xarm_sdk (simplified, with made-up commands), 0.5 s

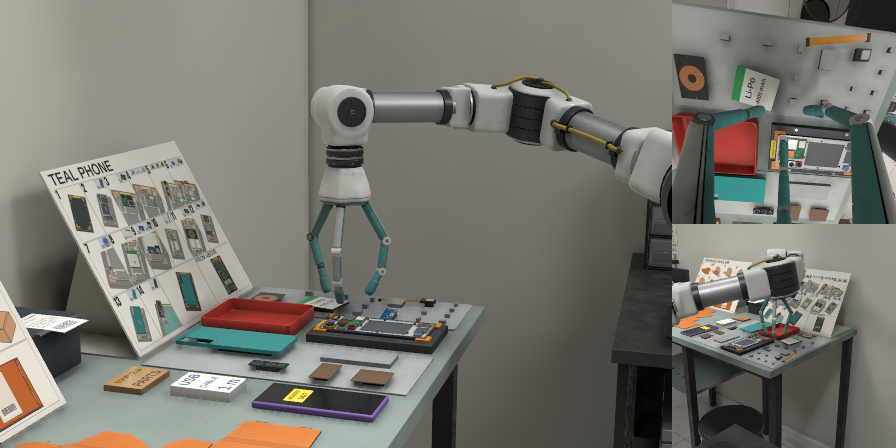R 635 -219 47, -1 0 -100, -91 41 1, 66, tips 0 -40 200, 34 20 199, -34 20 200. Base. Camera 153 1343 476, 30 -94 -19, -95 -30 0
arm.set_servo_cartesian([635.3, -219.0, 47.3, 179.3, 0.0, -113.9])
arm.set_gripper_position(323)
arm.move_thumb(0.0, -39.7, 199.7)
arm.move_index(34.3, 20.1, 199.5)
arm.move_middle(-34.3, 19.6, 199.5)
base.move(0.0, 0.0, 0.0)

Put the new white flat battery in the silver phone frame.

arm.set_servo_cartesian([678.1, -251.1, 45.2, 179.7, 0.1, -105.5])
arm.set_gripper_position(327)
arm.move_thumb(0.0, -39.9, 199.8)
arm.move_index(34.7, 20.4, 199.5)
arm.move_middle(-34.6, 20.0, 199.6)
base.move(-0.1, 0.1, 0.0)
